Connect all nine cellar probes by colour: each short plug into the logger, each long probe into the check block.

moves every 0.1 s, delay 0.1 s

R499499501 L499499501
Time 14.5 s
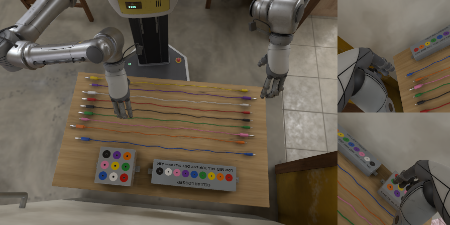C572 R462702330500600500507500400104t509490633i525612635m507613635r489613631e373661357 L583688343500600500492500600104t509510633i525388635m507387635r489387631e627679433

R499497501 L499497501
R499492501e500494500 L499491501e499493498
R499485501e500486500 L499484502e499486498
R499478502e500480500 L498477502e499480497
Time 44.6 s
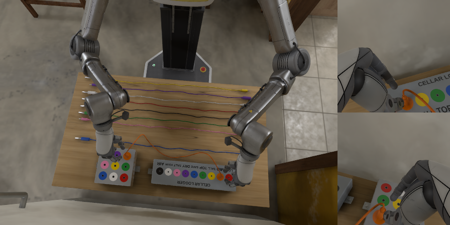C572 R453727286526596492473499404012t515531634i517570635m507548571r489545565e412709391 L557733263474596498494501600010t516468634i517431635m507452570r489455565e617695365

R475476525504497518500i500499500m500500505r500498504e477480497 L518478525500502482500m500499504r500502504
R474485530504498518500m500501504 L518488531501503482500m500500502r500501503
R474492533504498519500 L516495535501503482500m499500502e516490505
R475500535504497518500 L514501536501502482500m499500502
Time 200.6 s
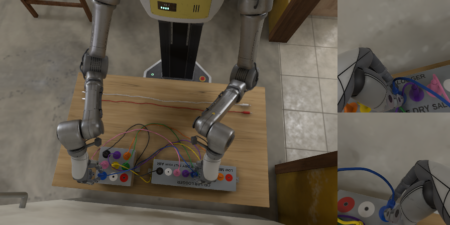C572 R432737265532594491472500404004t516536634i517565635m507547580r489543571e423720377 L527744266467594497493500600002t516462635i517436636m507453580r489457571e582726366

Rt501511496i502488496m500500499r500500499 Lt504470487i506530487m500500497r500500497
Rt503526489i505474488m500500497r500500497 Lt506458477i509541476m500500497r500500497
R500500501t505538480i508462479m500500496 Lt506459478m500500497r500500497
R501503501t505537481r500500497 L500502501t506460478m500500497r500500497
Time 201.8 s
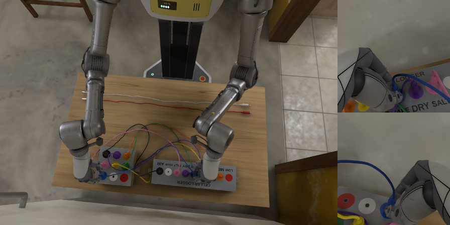C572 R432741265532594489472498404000t517540633i517564635m507547571r489544562e424721378 L527746266467594496493502600000t517457633i517436636m507451570r489455561e582726367

Rt505537481r500502499 Lt505462479r500498499
Rt505537481 Lt505462479m500500499
R500508500t505537481 L500508500t505462479
R500502499t505537481 L500502499t505462479
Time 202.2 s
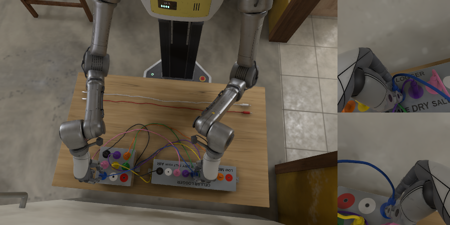C572 R432741265532594489472498404000t517540633i517564635m507548568r489547560e424721378 L527746266467594496493502600000t517458633i517437636m507451568r489453560e582726367

R501499499t505537481 L500499499t505461479
R501496499t505537481 L500497499t505461479
R501496500t505538480 L500497500t505461478
Rt505538480 Lt505460478
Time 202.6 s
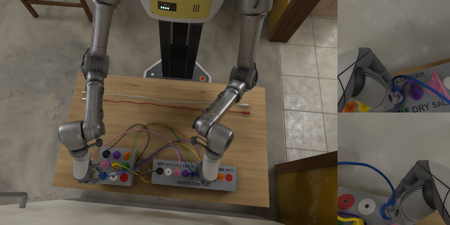C572 R432740265532594491472500404000t517539633i517563635m507548568r489547560e424721377 L527746266468595498493500600000t517459634i517437636m507451568r489453560e582726366

Rt505538480 Lt506460478
Rt505538480 Lt505460478
Rt505537481 Lt505461479
R501498500t503531486i506469484m500500501r500499501 L500499500t504468484i507534482m500501502r500501502
R501500500t501513495i503487495m500500502r500498505 L500501500t501487495i503515494m500501505r500503506
R501501500t499496500i500503500m500499507r500497510 Lt499505500i500498499m500500507r500502506
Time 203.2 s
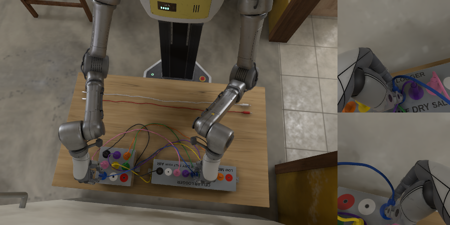C572 R432740265532594491472500404000t517539633i517563635m507548568r489547561e424721378 L527746266468595498493500600000t517459634i517437636m507451568r489453560e582726366

R501500500t499492501i499507501m499499510 Lt499508500i499494500m499501510r500503508
R500492501t499492501i498507501r500499506 L501493500t499508500i499494500m499501509r500501506
R499482501t499493501m500500505r500500502 L502482501t499507500m499500508
R497472503i499501500 L504473502m500499506
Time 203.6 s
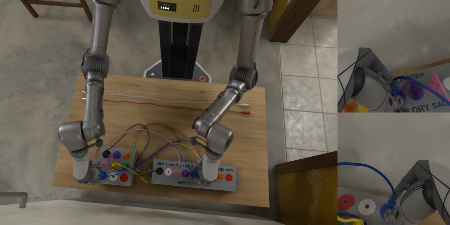C572 R432739264532594491472500404010t516532634i517570636m507547578r489543571e424720377 L527745265468595498493500600007t516466634i517432635m507454578r489457570e582726366

R495468506500499501500t500499500i500499500 L507469504t500500501i499500500m500499502
R491466513501499506500t500502500 L514467509500501495500m500500499
R487467521502498512500 L520466515500501488500t500498500i500501500m500500498
R487475532503498515500 L526473523500502484500m500500498e520491491
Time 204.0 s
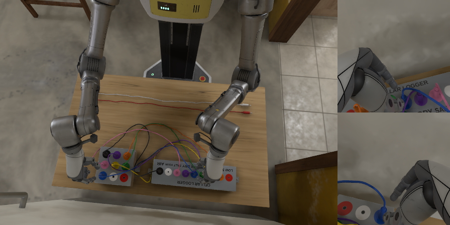C572 R429727267529595491473499404013t515530634i516570636m507547580r489543571e420718376 L530733267470595497493501600011t515469635i516431635m507453582r489457571e584724363

R487486541504498517500 L529482531500503483500e525494499
R489496546504498517500 L531492536501503482500
R492502548504497517500 L530499539501502482500
R494508549504497518500 L529504540501502482500
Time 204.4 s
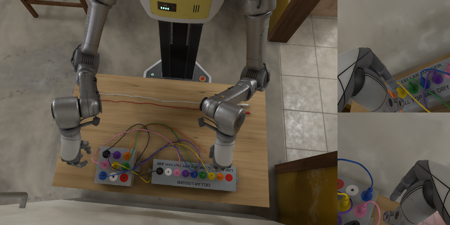C572 R423720282506600496476497403011t515531634i517570636m507547580r489543571e413718382 L543725278493600497497503600009t516467634i517432635m507453580r489457571e593722363

R495511548504497518500 L528507540501502481500
R495513547504498517500 L527509540501502481500
R495514548504498517500 L527511540501503482500
R496515548504498517500 L527512540501503482500e527498521
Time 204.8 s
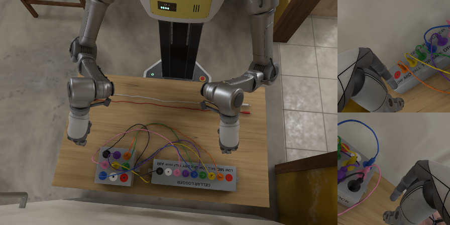C572 R420724302481598500480496402011t515531634i517570636m507547580r489543571e407722397 L556727295519598496500504600009t516467634i517432635m507453580r489457571e603723371

R496515548505498518500 L527513540501502482500e527497521
R495516547505497518500 L527513540501502482500e526496523
R494517547504497518500 L528514540501502482500
R493518547504498517500 L528514540501502481500e516502534
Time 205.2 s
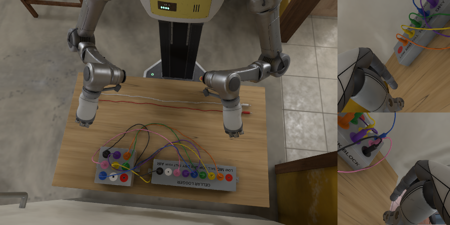C572 R417730322457590504484497401011t515531634i517570636m507547580r489543571e402723412 L568732311543590495505503600009t516467634i517432635m507453580r489457571e615723381

R493518547504498517500 L528515539501502482500e506510546
R494519543504498516500 L526516536501502483500e500512551
R494520539503498515500e491493531 L523517532500502484500e499509551
R495521532503499513500e493493527 L520519527500501486500e497506548
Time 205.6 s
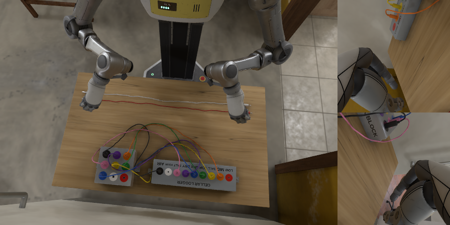C572 R413737341436576506488498401011t515531634i517570636m507547580r489543571e398721430 L581738326564577493508502600009t516467634i517432635m507453580r489457571e620725399

R495522525502499510500e496494522 L516520522500501489500e494505545
R496521517502500506500e499497516 L511520514e496502534
R498520510501500502500 L507520509500500498500
R500513505 L504513504
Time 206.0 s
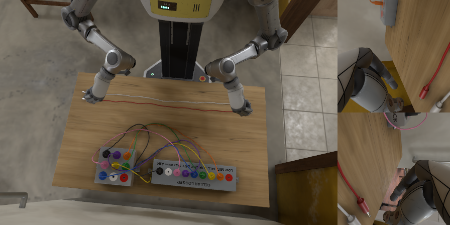C572 R411746352425566507490499400011t515531634i517570636m507547580r489543571e396718440 L588745335575566492510500599009t516467634i517432635m507453580r489457571e619727418

hold
R500500501
hold
hold
hold
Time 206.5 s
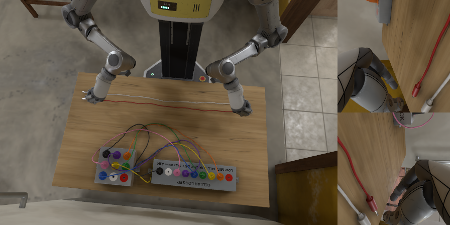C572 R411749353425566507490500400011t515531634i517570636m507547580r489543571e396718442 L589749336575566492510500599009t516467634i517432635m507453580r489457571e619726420

R502510500500499505500t500502499i500497499 L500510500500500495500
R503520499501498509500t500502500i500498500 L500520499499501491500
R502523499501499508500 L500524499499501492500
R501519500500499504500 L500521500500500496500
